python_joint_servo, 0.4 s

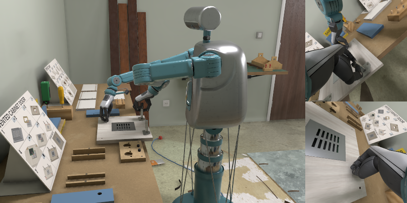R joints 76 -2 -80 40 90 -49 -38, 589 65 33, 1 0 -100, 34 94 1, 0, tips 9 39 122, 20 47 125, 3 49 125. L joints 90 10 -111 117 40 -93 125, 403 1 61, 4 -4 -100, -98 -17 -3, 3, tips 19 -33 106, 19 -57 107, 6 -45 63. Torso joints 320. Base. Camera 189 1550 602, 9 -95 -29, -99 -10 1
right.servo_j([1.329, -0.040, -1.388, 0.690, 1.575, -0.861, -0.666])
right.gripper.move(0.000)
right.move_thumb(0.009, 0.039, 0.122)
right.move_index(0.020, 0.047, 0.125)
right.move_middle(0.003, 0.049, 0.125)
left.servo_j([1.575, 0.167, -1.929, 2.041, 0.703, -1.627, 2.190])
left.gripper.move(0.003)
left.move_thumb(0.019, -0.033, 0.106)
left.move_index(0.019, -0.057, 0.107)
left.move_middle(0.006, -0.045, 0.063)
torso.move(0.320)
base.move(0.000, 0.000, 0.000)

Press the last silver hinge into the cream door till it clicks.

right.servo_j([1.329, -0.035, -1.390, 0.698, 1.574, -0.869, -0.658])
right.move_thumb(0.009, 0.041, 0.122)
right.move_middle(0.003, 0.051, 0.126)
left.servo_j([1.606, 0.171, -1.918, 2.061, 0.742, -1.635, 2.190])
left.gripper.move(0.009)
left.move_thumb(0.019, -0.028, 0.107)
left.move_index(0.019, -0.061, 0.107)
